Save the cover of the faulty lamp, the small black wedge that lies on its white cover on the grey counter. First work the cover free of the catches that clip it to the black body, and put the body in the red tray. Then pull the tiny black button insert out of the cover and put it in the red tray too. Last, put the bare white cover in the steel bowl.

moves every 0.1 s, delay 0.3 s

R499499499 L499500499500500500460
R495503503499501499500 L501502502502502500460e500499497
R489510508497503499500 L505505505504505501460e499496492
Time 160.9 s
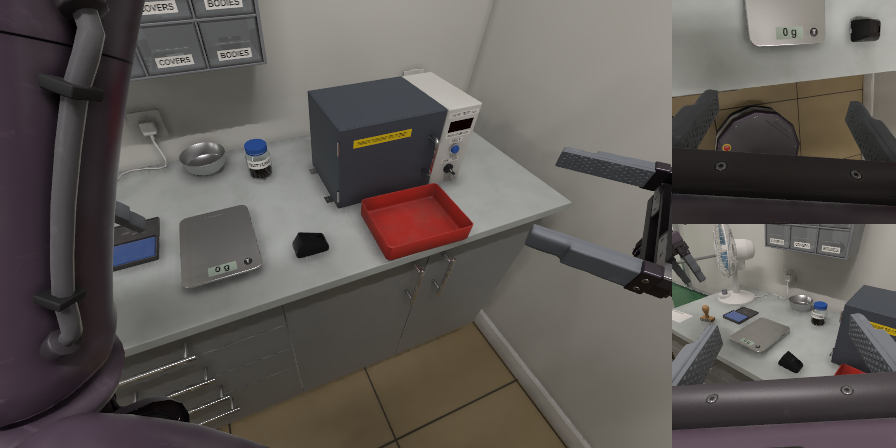C546 R551547307419507558557487581110e612598217 L423575316522590537593470519110e478489286

R481517514496505498500 L508509509505509501500e497493489
R476522519495506497500 L510512513507511502460e495496496
R473526523493507496500 L512514515509513502462e498508519
R471529525492508496500 L514514517510514503500e499518536
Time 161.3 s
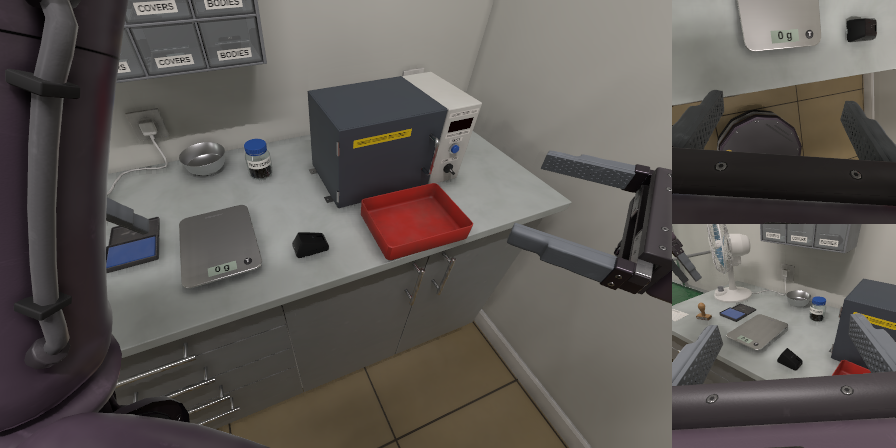C546 R546551311422511561560489579110e611598219 L425577318524588540595470510087e476487283

R470530526492509496500 L514515518510515503500e497515530
R470530526492509496500 L515515517510515502500e492508518
R469529524492509496500 L515514515510514502500e488502508
R469529523493509496500 L515514514510514502500e484496503
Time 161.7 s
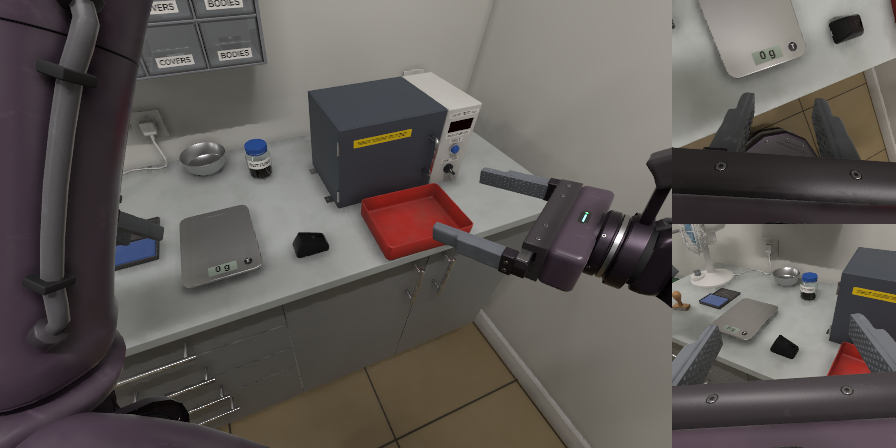C546 R534564322430522568568494573110e608599228 L431584326529584546596475485049e475492293

R470529524493508496500 L515514515510515502500e480494502
R471530525492508496500 L515515516510515503500e477495502
R471530525492509496500 L516515516510515503500e476496503
R471530524492509496500 L516514516510515502500e474499505
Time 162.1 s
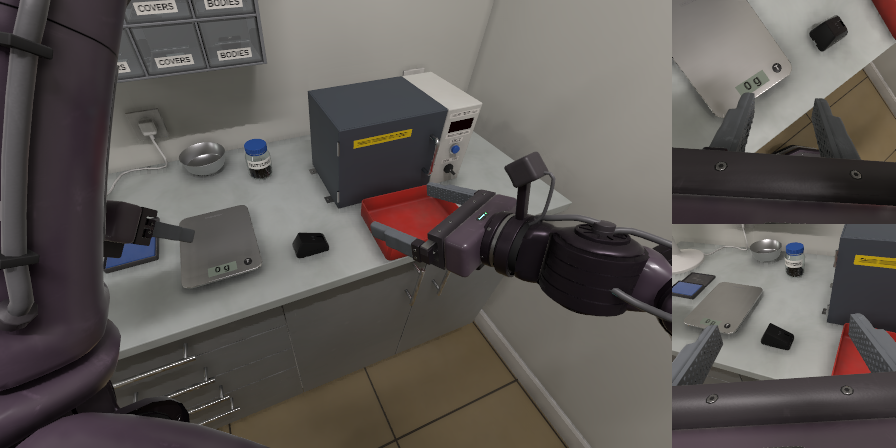C546 R519579335442536573578498563110e600601241 L439592335539576551589483457049e468491296

R470530524492508496500 L515514515510514502500e472501506
R470529524492509496500 L516514514510514502500e471502507
R471529523492509496500 L516514514510515503500e476506511
R472529523492508496500 L516514514510514503500e483512516
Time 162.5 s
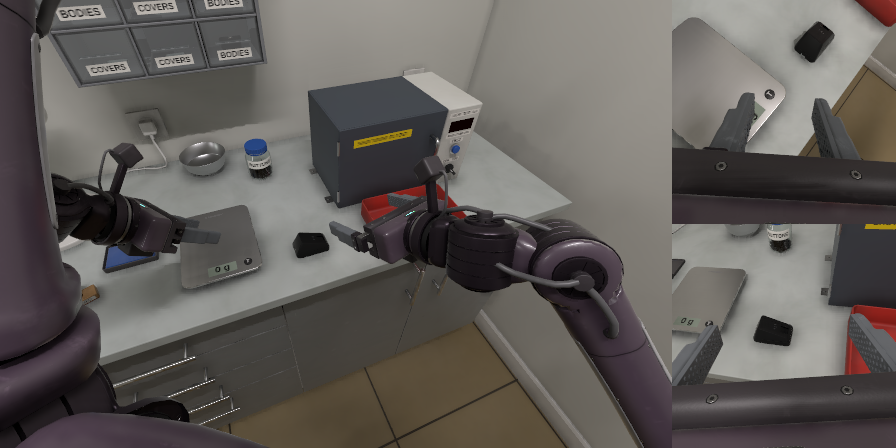C546 R507591345452547574584500554110e589602253 L446598341547571552579493439049e456490298

R473530523493508496500 L514512513508512502500
R475532521494508496500 L512510510507511502500
R480531516495506497500 L510507507506508502500
R486529510496504499500 L507505504504506501500
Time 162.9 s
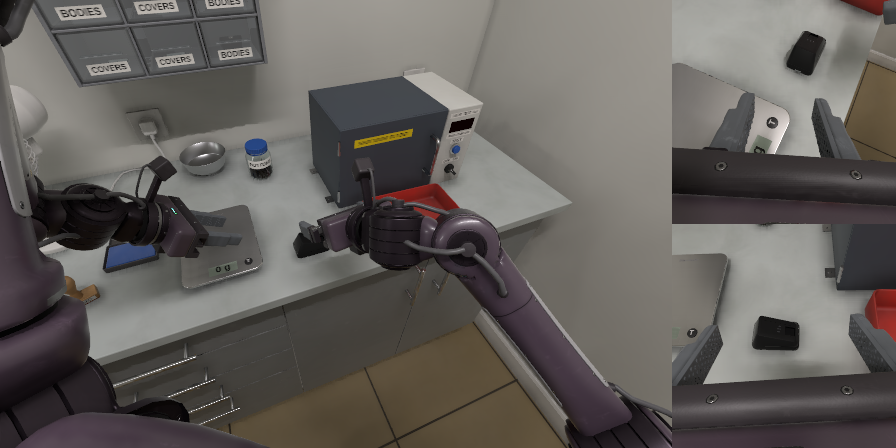C546 R495604355465559573590501543110e576600263 L452605348556566551564505423049e448495303

R493523505498503500500 L504502501
R498517502 L502500499501501500500
R500510499
hold
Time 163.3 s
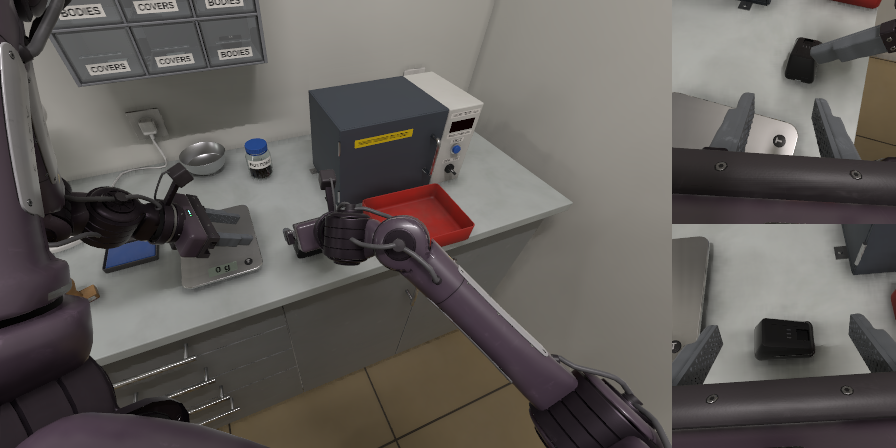C546 R488617361472564571593500536110e570598267 L456608351560563549556511418049e446498307

R500500499500500500500
hold
hold
hold
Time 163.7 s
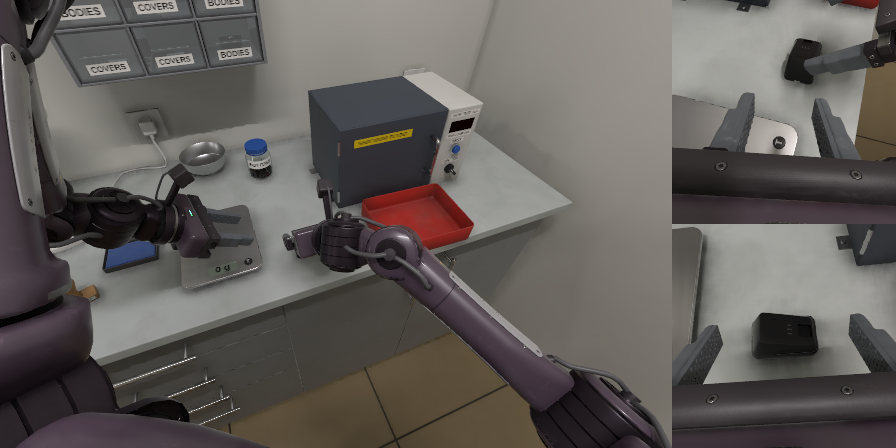C546 R488620361473564572593500536110e570598267 L456608351560563549556512418049e445498307

R501498498 L501499498
R501498497 L501498497
R501498497 L501498497
hold
hold
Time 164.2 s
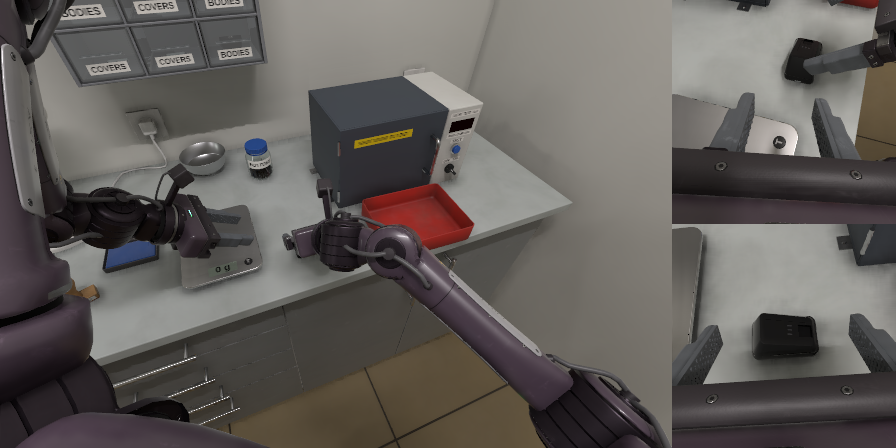C546 R488620361473564571593500536110e570598267 L456608351560563549556511418049e446498307

R500501499
R499507502
R498515505500500500486
R496523507e495500501
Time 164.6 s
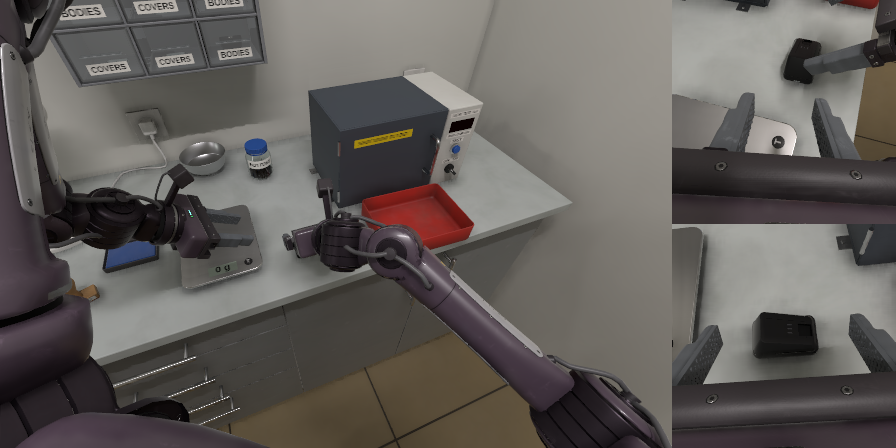C546 R488620361473564571593500536110e570598267 L456607351560563549556512418049e446498307

R495526508e493501501
R496524506
R497519505
R498512503
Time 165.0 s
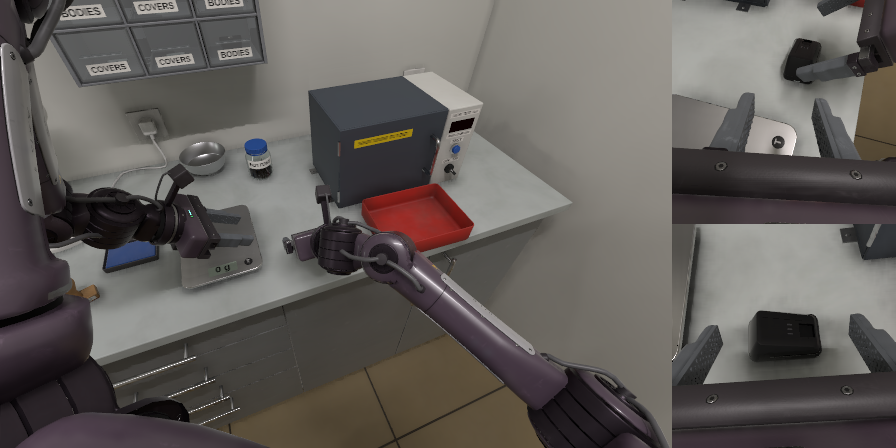C546 R486628364473565571593500536110e568598267 L456607351560563549556512418049e446498307

R499507501
hold
hold
R501499499
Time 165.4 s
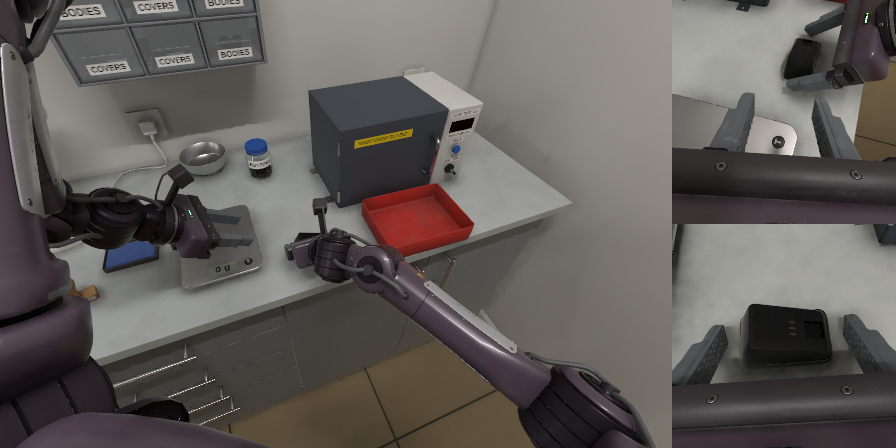C546 R485636367473565571593500536096e567597268 L456607351560563549556512418049e446498307

R501499499500500500460
R501499499500500500460
R500499499500500500460
hold
R500499498501500500460
